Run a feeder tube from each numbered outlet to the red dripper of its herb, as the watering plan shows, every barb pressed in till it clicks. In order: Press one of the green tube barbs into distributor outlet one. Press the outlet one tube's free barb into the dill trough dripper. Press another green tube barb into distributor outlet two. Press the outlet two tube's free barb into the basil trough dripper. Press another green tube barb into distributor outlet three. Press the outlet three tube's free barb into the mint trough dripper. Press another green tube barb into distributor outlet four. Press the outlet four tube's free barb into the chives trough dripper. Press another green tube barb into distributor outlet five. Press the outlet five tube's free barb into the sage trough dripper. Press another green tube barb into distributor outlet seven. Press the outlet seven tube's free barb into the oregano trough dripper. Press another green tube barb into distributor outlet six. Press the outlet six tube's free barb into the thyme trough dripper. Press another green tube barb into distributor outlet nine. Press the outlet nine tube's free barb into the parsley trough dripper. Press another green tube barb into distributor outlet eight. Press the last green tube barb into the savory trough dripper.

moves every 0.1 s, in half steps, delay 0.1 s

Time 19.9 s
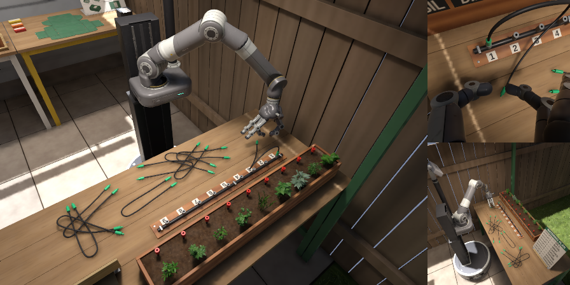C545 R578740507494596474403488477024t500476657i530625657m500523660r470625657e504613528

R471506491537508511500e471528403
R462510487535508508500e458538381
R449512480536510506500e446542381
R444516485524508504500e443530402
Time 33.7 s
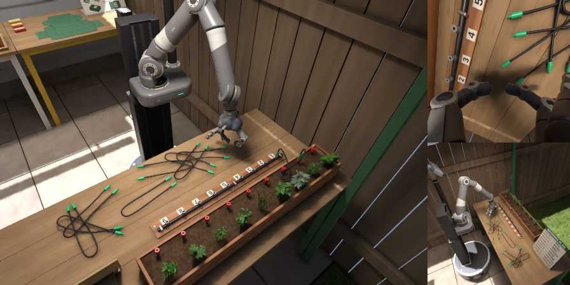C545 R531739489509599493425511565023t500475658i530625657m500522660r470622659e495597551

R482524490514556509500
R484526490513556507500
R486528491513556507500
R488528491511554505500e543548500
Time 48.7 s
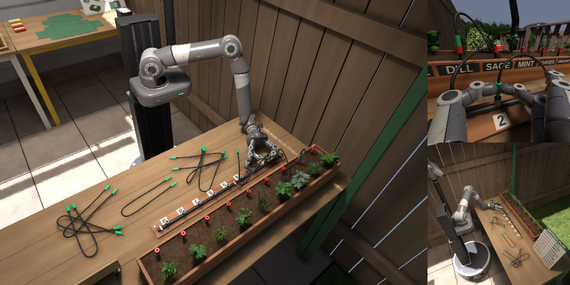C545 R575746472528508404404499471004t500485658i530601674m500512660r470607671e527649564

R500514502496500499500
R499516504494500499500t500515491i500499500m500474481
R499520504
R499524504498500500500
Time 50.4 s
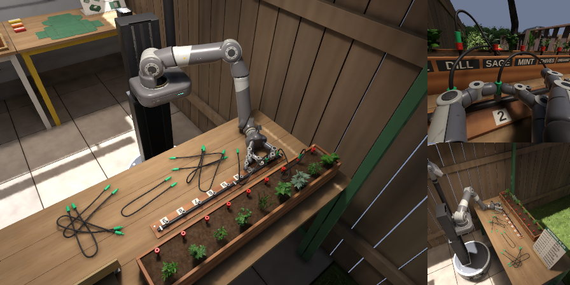C545 R575748473529504404404499471007t500483658i530595675m500514661r470607671e528655565

R499500504t500490501i500515493m500510499r500508495
R495496513t500493500i500517491r500512491
R493492523t500496500i500520488m500505500r500510493
R495490530504500501500i500517488r500511491
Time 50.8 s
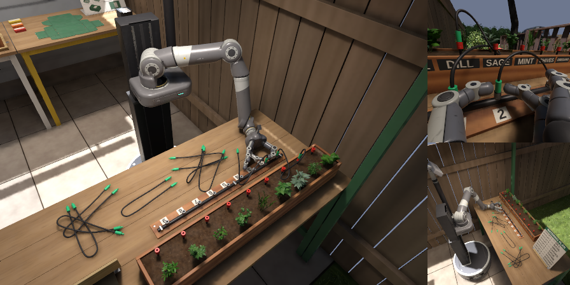C545 R574748475529504404404499471023t500476658i530608669m500522660r470614666e527654568

R499490533508500502500r500508493
R508488545516500504500i500508494
R515486557525500508500
R520482564533502510500r500503497
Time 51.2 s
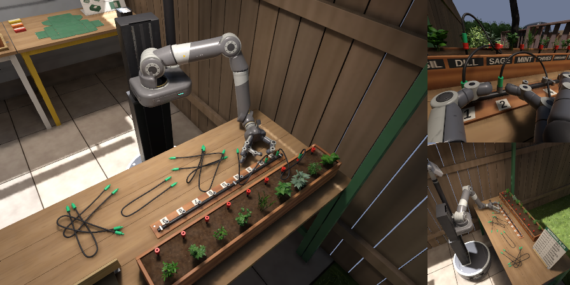C545 R575746484529513405404500471023t500476658i530623658m500522660r470619662e524642569

R522480563538502511500
R512482544535504510500
R497490522531508509500r500503497e473440457
R485504511537512509500e471444440
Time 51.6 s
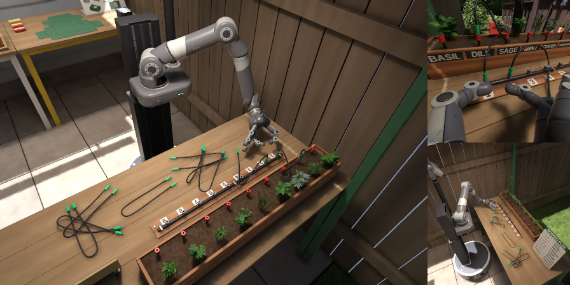C545 R578743496524539411404499473023t500476658i530624657m500522660r470617664e518625562

R478510505547514509500
R469512503551514510500
R461514501553514510500r500506495
R455514498555514509500
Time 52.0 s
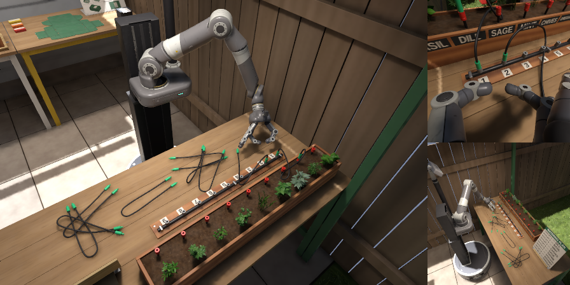C545 R572746498512568428401500483023t500476658i530624657m500522660r470615665e510614546

R448510494553516508500
R442504493552516508500r500505496
R440502492550514507500r500505496e441476410
R441500490547512509500r500505496
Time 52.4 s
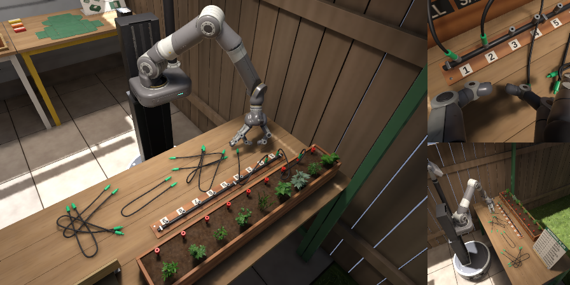C545 R560748498501591458400499495023t500476658i530624657m500522660r470619662e497606527

R441496490545510509500r500504496
R441494488543508508500r500503497
R443496489541506508500
R453498491535504508500e443520417
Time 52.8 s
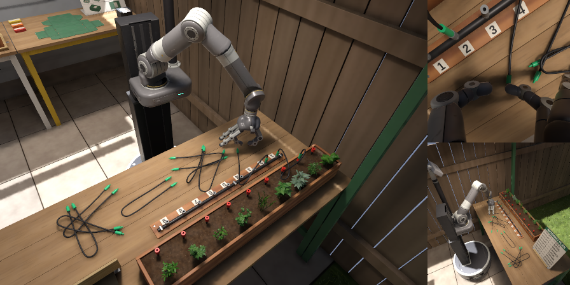C545 R548747497494599489400494500023t500476658i530624657m500522660r470624658e483606508

R473502494521502505500e463522440
R489504495510502502500e481516467
R496504501
hold
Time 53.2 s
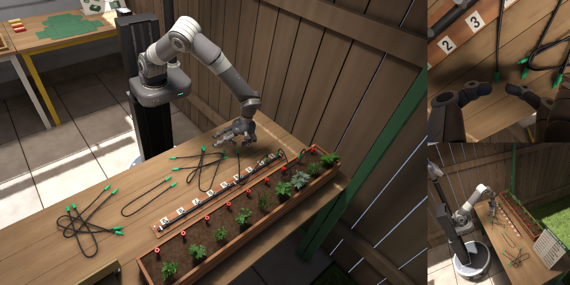C545 R542747496491600502400491500023t500476658i530624657m500522660r470624657e478609500

hold
R498526500e501522478
R498548501t500503500m500497500e503544460
R498548500t500502499m500495498r500499501e501544461
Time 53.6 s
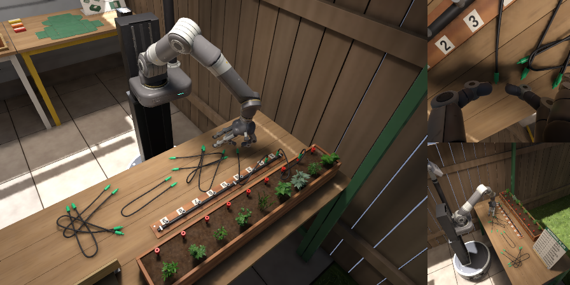C545 R542751496491600503400491501023t500476658i530624657m500522660r470624657e478614496

R502536500t500503500m500497500r500501500e499536469
R500528502t500503499i500499501m500495498r500498501
R500524500t500502500i500500499m500498500r500500499
R500518500t500504500m500495500
